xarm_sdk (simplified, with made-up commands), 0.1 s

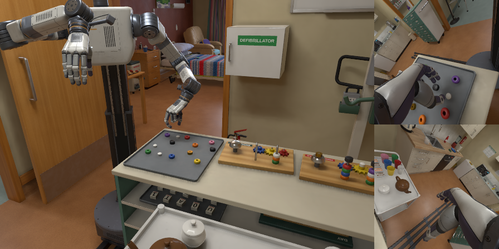R 625 21 448, 0 0 -100, 100 0 0, 96, tips 15 -12 123, 21 106 124, 4 106 125, -13 107 122, -28 104 102. L 207 324 87, 0 1 -100, -41 91 0, 40, tips 15 -19 124, 24 -75 125, 6 -74 125, -10 -40 66, -21 -39 59. Base. Camera 1531 250 640, -92 10 -39, 12 99 -2
right.set_servo_cartesian([624.7, 21.0, 448.4, -180.0, 0.0, 90.0])
right.set_gripper_position(850)
right.move_thumb(14.9, -12.0, 123.1)
right.move_index(21.1, 105.6, 124.2)
right.move_middle(3.9, 106.3, 125.3)
right.move_ring(-12.5, 106.7, 121.6)
right.move_little(-28.1, 104.4, 102.2)
left.set_servo_cartesian([207.3, 324.3, 87.1, 179.8, 0.3, -155.5])
left.set_gripper_position(357)
left.move_thumb(15.1, -19.2, 124.4)
left.move_index(23.9, -74.8, 125.2)
left.move_middle(6.2, -74.2, 125.2)
left.move_ring(-9.6, -40.1, 66.2)
left.move_little(-20.9, -39.2, 59.3)
base.move(0.0, 0.0, 0.0)

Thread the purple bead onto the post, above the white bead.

right.set_servo_cartesian([624.6, 20.9, 448.7, -180.0, 0.0, 90.0])
left.set_servo_cartesian([180.6, 293.0, 72.1, 180.0, -0.2, -163.5])
left.set_gripper_position(359)
left.move_thumb(15.2, -19.3, 124.4)
left.move_middle(6.1, -74.8, 125.2)
left.move_ring(-9.6, -40.0, 66.1)
left.move_little(-20.7, -39.1, 59.3)
